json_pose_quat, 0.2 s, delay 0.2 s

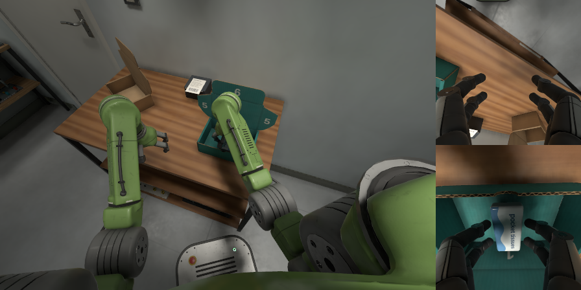R 531 -156 851, 19 -12 -97, 53 85 0, 56, tips 18 -37 146, 18 35 146, -18 36 146, -18 -36 146. L 502 149 931, 26 0 -97, 2 100 0, 78, tips 18 47 146, 18 -47 146, -18 -47 146, -18 47 146. Base. Head -12 56. Camera 102 -15 1481, 54 -12 -83, -21 -98 0
{"right": {"position": [0.531, -0.156, 0.851], "rotation": [0.109, 0.273, 0.955, -0.032], "gripper": 0.056, "thumb": [0.018, -0.037, 0.146], "index": [0.018, 0.035, 0.146], "middle": [-0.018, 0.036, 0.146], "ring": [-0.018, -0.036, 0.146]}, "left": {"position": [0.502, 0.149, 0.931], "rotation": [0.129, 0.011, 0.992, 0.001], "gripper": 0.078, "thumb": [0.018, 0.047, 0.146], "index": [0.018, -0.047, 0.146], "middle": [-0.018, -0.047, 0.146], "ring": [-0.018, 0.047, 0.146]}, "base": [0.000, 0.000, 0.000], "head": [-0.214, 0.980]}

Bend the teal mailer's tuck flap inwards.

{"right": {"position": [0.530, -0.136, 0.913], "rotation": [0.133, 0.302, 0.944, -0.017], "gripper": 0.084, "thumb": [0.018, -0.050, 0.147], "index": [0.018, 0.050, 0.147], "middle": [-0.018, 0.050, 0.147], "ring": [-0.018, -0.050, 0.147]}, "left": {"gripper": 0.079, "thumb": [0.018, 0.048, 0.146], "index": [0.018, -0.047, 0.147], "ring": [-0.018, 0.048, 0.146]}}
